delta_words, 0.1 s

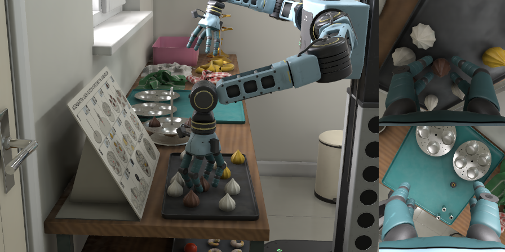R 52 344 2094, -29 94 -18, -53 0 85, 112, tips 19 -66 131, 19 66 131, -19 66 131, -19 -66 131. L 38 539 1252, 0 100 0, 74 0 67, 34, tips 19 25 131, 19 -25 131, -19 -25 131, -19 25 131. Base. Camera 564, 0 30 95, 100 -1 0

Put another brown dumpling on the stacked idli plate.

R right 0t500499500i500500500m500500500r500500500 L right 0 close 24t500488500i500513500m500512500r500488500 B500500500
